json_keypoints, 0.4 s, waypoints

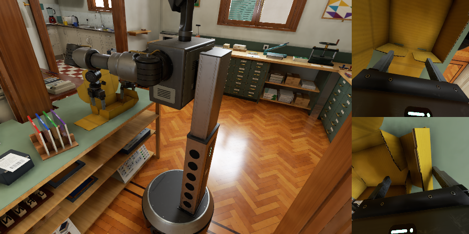R 581 -142 861, 0 21 -98, 0 -98 -21, 110. L 588 123 887, 0 1 -100, -100 1 0, 84. Base. Camera -362 818 1479, 40 -76 -52, -87 -49 5
{"right": {"points": [580.5, -168.0, 977.7, 581.0, -78.9, 874.5, 580.7, -205.7, 846.6]}, "left": {"points": [587.3, 121.5, 1007.4, 535.9, 123.1, 887.2, 639.9, 122.2, 887.6]}, "base": [0.0, 0.0, 0.000]}

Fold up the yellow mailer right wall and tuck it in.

{"right": {"points": [582.4, -168.0, 982.9, 581.8, -71.6, 886.8, 582.8, -194.6, 849.4]}, "left": {"points": [584.0, 123.2, 990.5, 531.5, 124.2, 870.3, 637.1, 123.4, 870.6]}, "base": [0.0, 0.0, -0.001]}
